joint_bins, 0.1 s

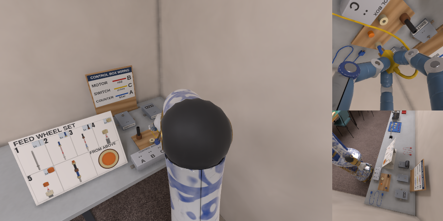R joints 4 7 -27 120 42 23 -73, 522 -196 1016, 60 -10 -79, 79 20 58, 12, tips 0 -5 144, 17 8 145, -16 7 146. Torso joints 484. Base. Head -33 35. Camera 14 102 1527, 69 -45 -57, -55 -83 0

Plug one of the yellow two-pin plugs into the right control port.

137 136 132 124 152 134 115 0 128 128 128 128 128 128 128 128 128 128 128 128 128 128 128
